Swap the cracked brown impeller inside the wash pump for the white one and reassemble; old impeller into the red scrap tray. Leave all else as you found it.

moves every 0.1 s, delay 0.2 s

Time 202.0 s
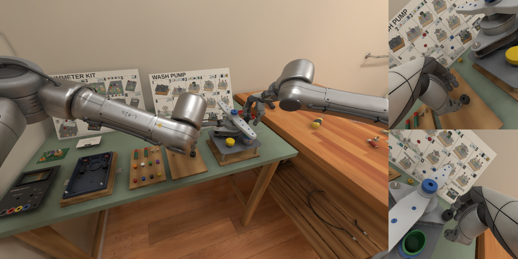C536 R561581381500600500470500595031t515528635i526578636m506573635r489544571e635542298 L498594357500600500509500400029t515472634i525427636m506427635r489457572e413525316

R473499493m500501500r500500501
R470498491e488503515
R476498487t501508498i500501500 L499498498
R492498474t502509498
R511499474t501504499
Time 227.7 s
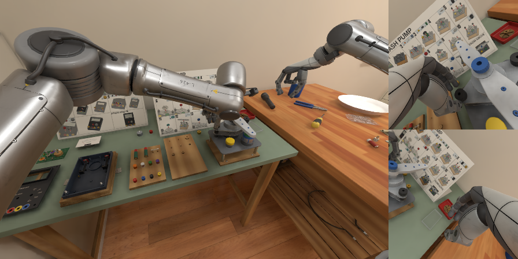C536 R596558395500600500439500579029t515528634i525573636m507573635r489543571e635535296 L520581373500600500530500404029t515472634i526427635m507426635r489457571e443515317

hold
hold
hold
L491499486
L485499477
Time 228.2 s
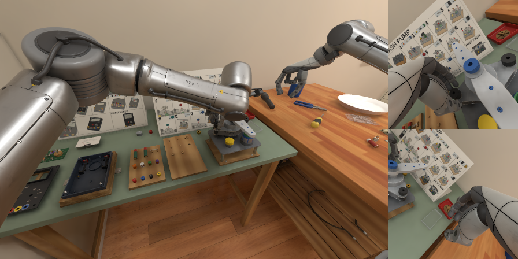C536 R596558395500600500439500579029t515528634i525573636m507573635r489543571e635535296 L522581372500600500530500404029t515472634i526427635m507426635r489457571e446515317

L495499487
L512499502i499508499
L527499507i499510499e532504500
L531500506i500510498e534505499
L518500515i499508499
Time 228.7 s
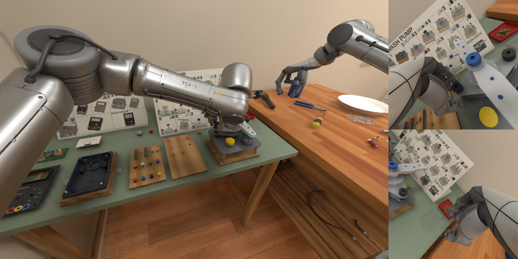C536 R596558395500600500439500579029t515528634i525573636m507573635r489543571e635535296 L523581369500600500530500405032t515472634i526421636m507426635r489457571e444515317

L498499526i500501500m500508499
L484498517i502495502
L477500500i502491502m500501500
L473500492m500499500
L470499492i500499500
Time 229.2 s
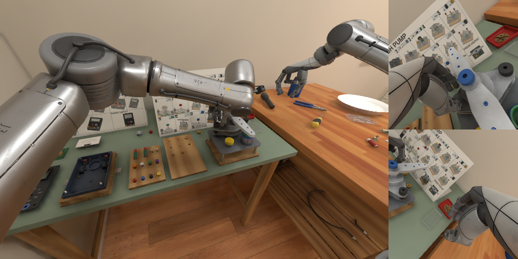C536 R596558395500600500439500579029t515528634i525573636m507573635r489543571e634535296 L525581377500600499529499404028t515472634i526429636m507428635r489457571e450517317

L481499482t501494499e483493498
L498500470
L515499480t500499500
L524499499
L531499507
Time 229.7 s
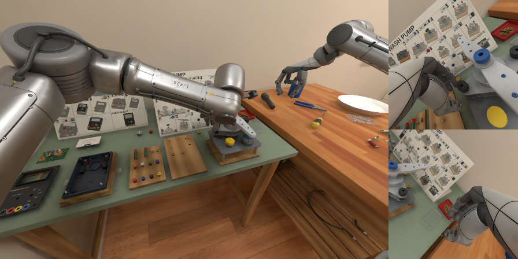C536 R596558395500600500439500579029t515528634i525573636m507573635r489543571e635535296 L518581368500600500530500404029t515472634i526426636m507427635r489457571e440514316

L531500506i500507498
L517499515i500505499
L498499525i500501500m501507498e508508502
L484498517
L477499499i501497501
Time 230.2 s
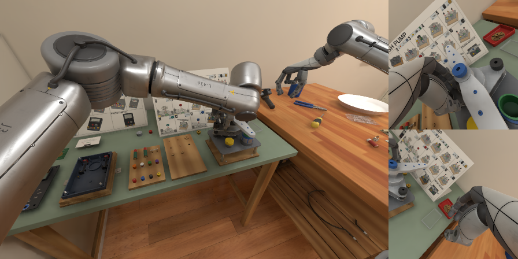C536 R596558395500600500439500580029t515528634i525573636m507573635r489543571e634535297 L528581374499600499530500405028t515472634i524431635m507426636r489457571e451517317

L472499491i500499500m500499500
L470499492
L481499482t501495499
L499500470t501495499e497493497
L516499480t500499500
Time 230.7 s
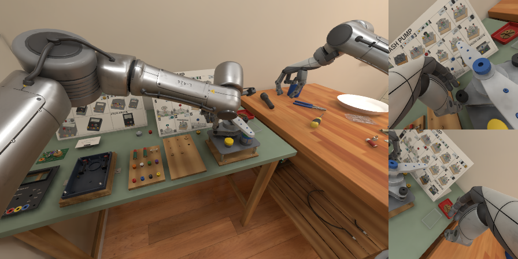C536 R595558395500600500439500579029t515528634i525573636m507573635r489543571e635535297 L517581374500600500530500405031t515474635i526427635m507426635r489457571e441516317

L525499499
L531499507
L531499506i501508499
L516499515i500505499m500505499
L498499526i500501500m500508499
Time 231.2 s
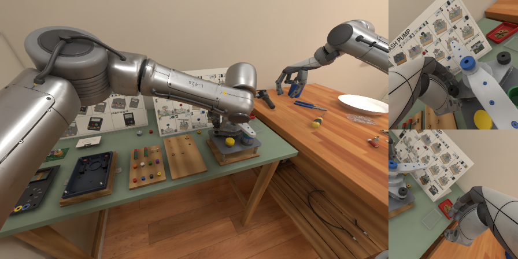C536 R596558395500600500439500579029t515528634i525573636m507573635r489543571e635535296 L526581370500600500530500405033t515472634i526425636m507420636r489457571e447515316

L484498517m500503500e492503502
L477499499i501497500e481496501
L473498491i500499500m500499500e474494500
L472499494
L490499494t501495499
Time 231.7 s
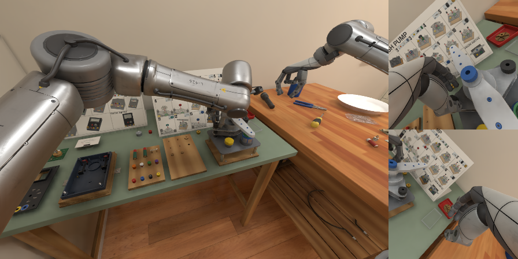C536 R595559395500600500439500579029t515528634i525573636m507573635r489543571e634535296 L522581375500600500529500404032t514475635i526427635m507428635r489457571e447516317

L512500491500498500500t501494499
L518499491500486500500t500499500
L510499495500474500500
L502498498500467500500e539503496
L498499499500468501500t500498500i500502500m500502500
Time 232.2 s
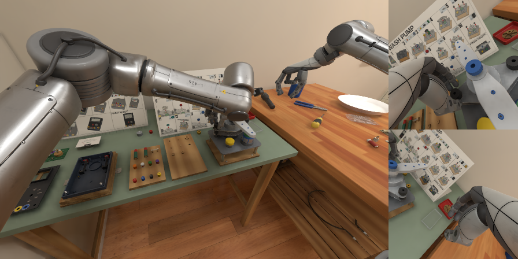C536 R596558395500600500439500579029t515528634i525573636m507573635r489543571e635535296 L522581372501600500541500409028t515471634i526427635m507427635r489457571e447515317

L498499499500479501500t501494500i500505500m500505500
L499499499500491501500i500505500m500505500
Lt501495500i500505500m500505500
L499498498501500500500t501495500i500505500m500501500
L499499498t500500499i500505500
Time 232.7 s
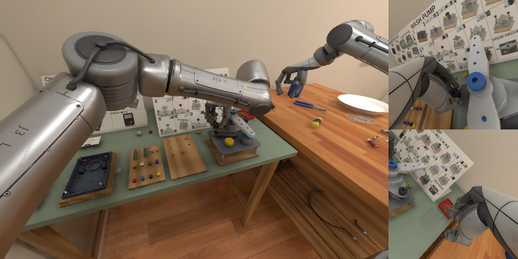C536 R596558395500600500439500580029t515528634i525573636m507573635r489543571e634535296 L522581372500600500571500430020t516467634i526431635m507430636r489457571e460517315

Lt501494498i499503499m500505498
Lt502482494i498509497m499511496r500500498
L499499498500504500500t503474491i498512495m499514494r500500497
L499498498500521500500t503475491r500500497
L499498499500541500500t502476491r500500497
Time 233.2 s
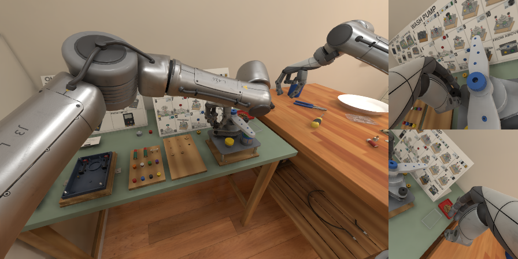C536 R596558395500600500439500579029t515528634i525573636m507573635r489543571e634535296 L522581372500600500571500429015t516465634i525434635m507432635r489457570e460517315

L498498499499552500500t502476491r500500497e449499505
L498499499499554499500t503473489i497512495m500514493r500500497
L499499499500554499500t503469487i497514495m499515493r500499497e448509503
L498498499500551499500t504466485i497516494m499517492r500499497
L498498499500534499500t503467485r500499497
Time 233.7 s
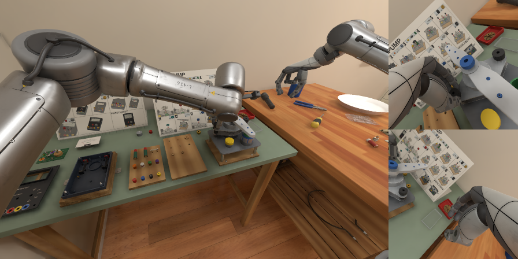C536 R596558395500600500439500579029t515528634i525573636m507573635r489543571e635535297 L522581372499600500503500400014t516464634i525435635m507433635r489456565e441516317

Lt503467485r500499497
Lt503467485
Lt503467485r500499499
Lt502475490i498513495m500513494
Lt500491498i499504499m500504499
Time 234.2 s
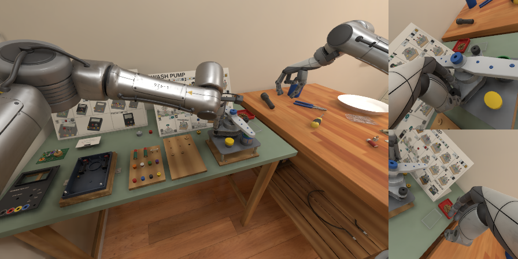C536 R596558395500600500439500579029t515528634i525573636m507573635r489543571e635535296 L522581372500600500465500406014t516464634i525435635m506433635r489455561e428519318

Lt500501500i500499500m500499500r500501500
hold
L499499499500497500500i500499500
L499499499500479500500t500500499m500499500
L499499499500459500500t500502500i500497500m500497500e538491500
L500499499501448500500t499506500i500493500m500493500r500501503
L501499499501446501500t500501500i500499500m501502500r500501511e556493496
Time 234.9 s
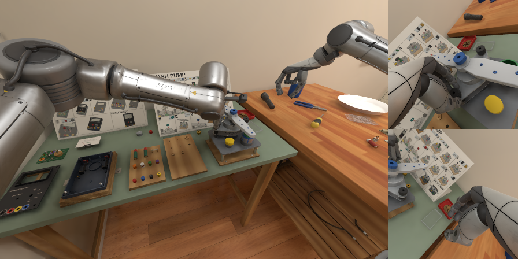C536 R596558395500600500439500579029t515528634i525573636m507573635r489543571e635535296 L522581372500600499475500403019t516467634i525433635m506431635r489455561e431519318

L500499499500446501500i501500500r500501510
L499498498500449501500t500499500i501500500
L499499497501466501500i500499500m500505500
Lt500495499i499503499m500503499
L499499498t502481495i498510498m500509496r500500498
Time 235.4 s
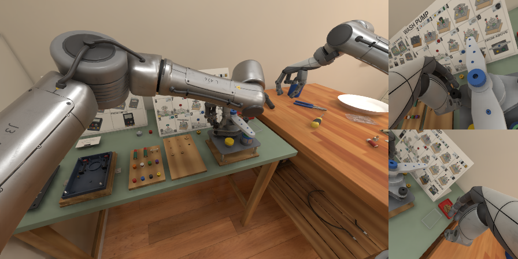C536 R596558395500600500439500580029t515528634i525573636m507573635r489543571e634535296 L522581372501600500567499426023t515469634i526429635m507431636r489457571e455516316

Lt503470489i498516495m499514493r500500497
Lt502477491i499511496m499512494r500500497
L499499499500503500500t502479492m499512495r500500497
L499499499500521500500t502476491i498512496m500513494r500500497e483496502
L499498499500541500500t502473489i498514495m500515493r500500497
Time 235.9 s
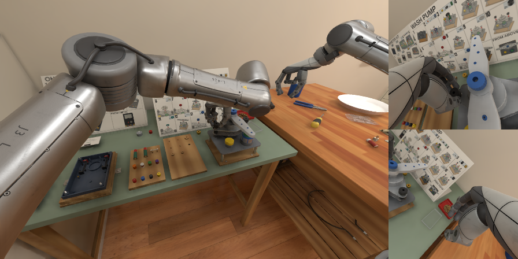C536 R596558395500600500439500579029t515528634i525573636m507573635r489543571e634535296 L522581372500600501571500429014t516464633i525433635m506434635r489456568e460517316

L499498499500552500500t502476491i498511497m500513495r500499497
L499499499499554500500t502473489i498513496m500515493r500499497e447505505
L499499499499555499500t503470487i497514495m500516493r500499497
L499499499500552499500t503470487r500499497
L499499499500534499500t502470487
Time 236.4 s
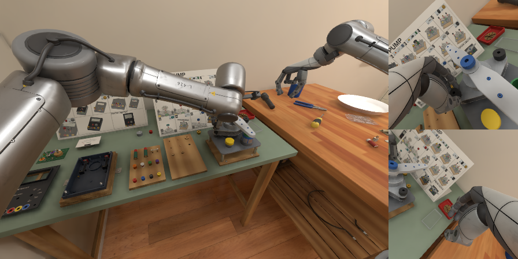C536 R596558395500600500439500579029t515528634i525573636m507573635r489543571e635535297 L522581372499600500504500400013t516464633i526434635m505434635r489455563e441516317

L500499499500514499500t502470487r500499499e490504500
Lt502470487i498515495r500499499
Lt502470487
Lt501477491i499512496m501511494
Lt500492498i500504499m501504499
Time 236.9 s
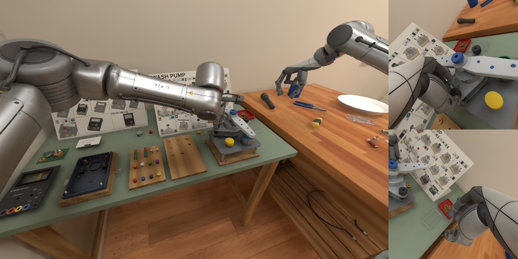C536 R596558395500600500439500579029t515528634i525573636m507573635r489543571e635535296 L522581372500600500466500406013t516464633i525434635m505435635r489454560e429519318

Lt500501500i499500500m500499500r500501501
Li499499500
L500497499500502499500t500499500i500501500m500501500
L500486499500505500500i500501500m500501500
L500473499500510500500t500500499i500498499m500499499
L502460499500521500500t499504499i500494500m500494499r500500501
L504457500500532500500t499509500i501490500m501489500r500501505
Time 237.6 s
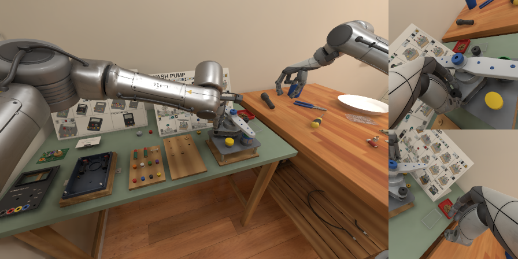C536 R596559395500600500439500579029t515528634i525573636m507573635r489543571e635535296 L522581372500600500464500407018t516467634i525433635m504433636r489455561e428518317

L514463504500538500500t498511501i501488501m502488501r500501506
L525474508499540499500t498511500i501489500m502490500r500501506
L534492510499539499500t499507500r500501505
L534507511500534500500i500498500r500501504
L522520506501523500500m500499500
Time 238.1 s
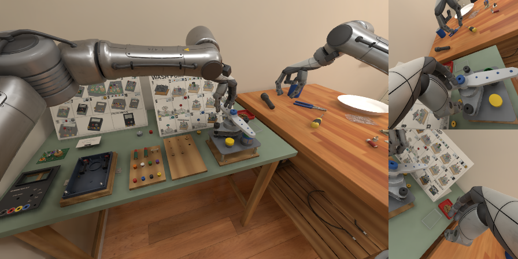C536 R596558395500600500439500580029t515528634i525573636m507573635r489543571e635535297 L529562374500600500421500439041t514477634i526419635m506420636r489456567e430516317

L509526501501512500500t500497500m500501500
L499523498t501495500i500504500m500505500
L497517498i500505500e501510502
L499509499500500499500t500497500i500505500m500505500e503504501
Lt500497500i500505500m500505500e503503500
